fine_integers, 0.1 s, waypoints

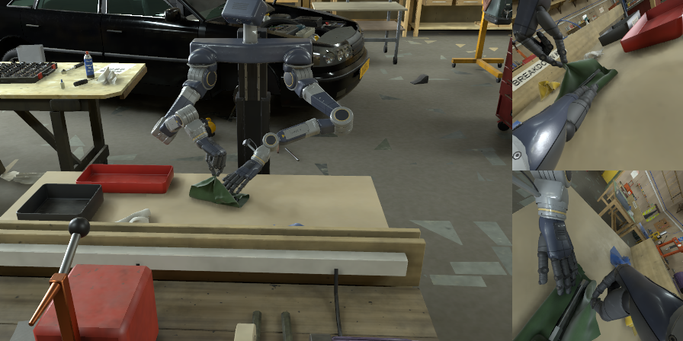R 555 -101 938, 18 -5 -98, 27 96 0, 0, tips 15 40 123, 16 54 124, 7 45 63, -11 43 56, -22 42 51. L 450 -26 807, 9 -22 -97, -77 60 -20, 30, tips 55 -104 75, 27 -143 97, 4 -153 102, -18 -144 98, -39 -123 85. Base. Camera 2239 151 1744, -90 -5 -43, -6 100 -1
55517,-10148,93790,4016,29285,-308,0,1515,4034,12284,1642,5437,12419,686,4511,6299,-1058,4317,5570,-2223,4168,5074,44967,-2611,80666,13412,-28016,3680,2962,5539,-10373,7480,2661,-14349,9662,401,-15323,10231,-1773,-14435,9752,-3943,-12321,8502,0,0,0

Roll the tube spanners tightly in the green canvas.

55605,-10191,93772,3970,29388,-349,0,1852,6298,11255,2125,3099,11210,678,4445,6365,-987,4256,5627,-2185,4165,5075,44770,-3639,80988,13397,-27863,3591,2928,5519,-10379,7483,2657,-14352,9657,410,-15240,10325,-1804,-14409,9774,-3942,-12331,8489,-40,1,0
